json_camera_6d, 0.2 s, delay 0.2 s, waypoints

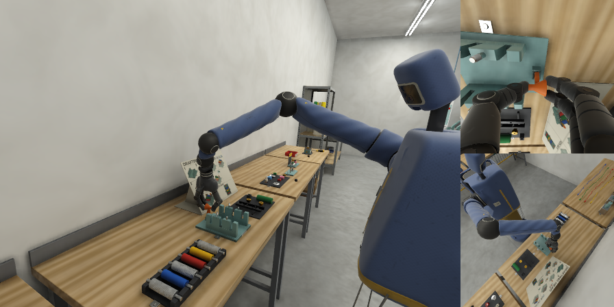R -105 261 1157, 2 90 44, -88 -19 43, 27, tips 0 -26 176, 15 24 178, -15 24 178. Base. Camera 1455, 5 -98 -21
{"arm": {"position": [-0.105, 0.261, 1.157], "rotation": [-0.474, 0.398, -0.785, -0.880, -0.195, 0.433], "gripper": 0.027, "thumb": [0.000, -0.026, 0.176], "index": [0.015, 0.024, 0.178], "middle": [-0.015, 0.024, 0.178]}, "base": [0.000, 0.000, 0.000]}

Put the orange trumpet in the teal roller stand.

{"arm": {"position": [-0.106, 0.270, 1.159], "rotation": [-0.472, 0.393, -0.789, -0.881, -0.181, 0.436], "gripper": 0.012, "thumb": [0.000, -0.014, 0.172], "index": [0.015, 0.016, 0.175], "middle": [-0.015, 0.015, 0.175]}, "base": [0.000, 0.001, 0.000]}
